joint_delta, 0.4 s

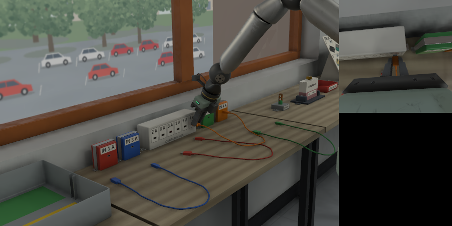R joints -5 47 4 95 -35 11 40, 697 73 802, 49 -1 -87, -1 -100 0, 17. Torso joints 473. Base. Camera -221 1237 1255, 65 -71 -27, -75 -66 -4

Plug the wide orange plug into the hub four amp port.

R510516512469499508492483 B500500500
